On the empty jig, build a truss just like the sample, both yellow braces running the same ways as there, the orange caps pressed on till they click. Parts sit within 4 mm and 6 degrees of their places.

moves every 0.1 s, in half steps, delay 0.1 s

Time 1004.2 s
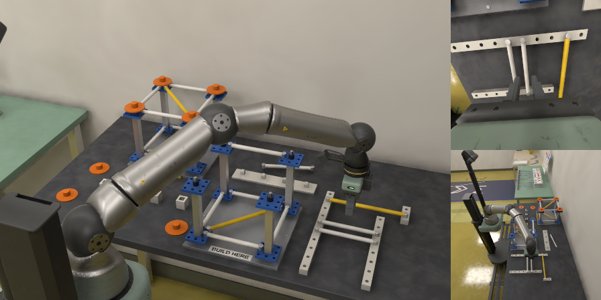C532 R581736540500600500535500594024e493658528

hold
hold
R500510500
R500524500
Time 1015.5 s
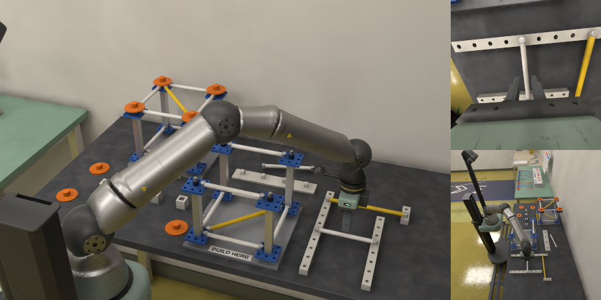C532 R578743532500600500535500594024e495650516

R500538500
R498528501
R501520502
R500512500
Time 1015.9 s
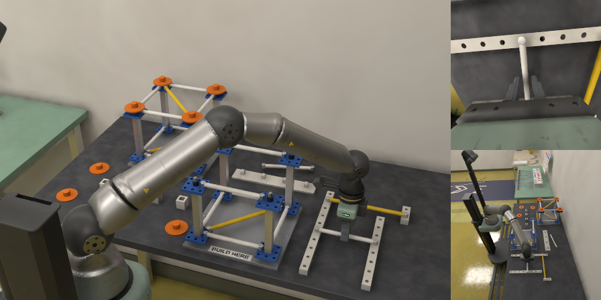C532 R578750532500600500534500594024e497653516

R500506500
hold
R500500500500500500476
R500500500
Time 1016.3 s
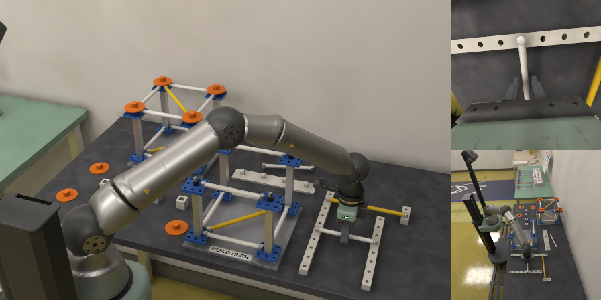C532 R578752532500600500534500594023e497654517

hold
hold
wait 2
R500488500
R500472500
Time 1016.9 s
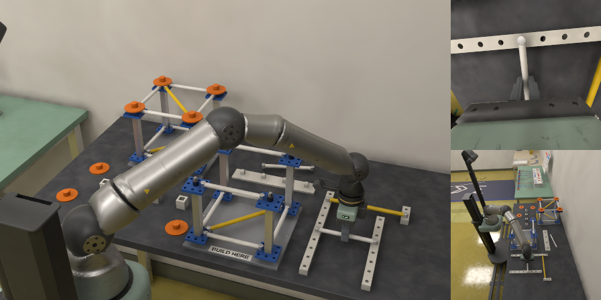C532 R578752532500600500534500594011e497654517

R498448501
R495426502
R486408504e471456498
R478404505e463450501
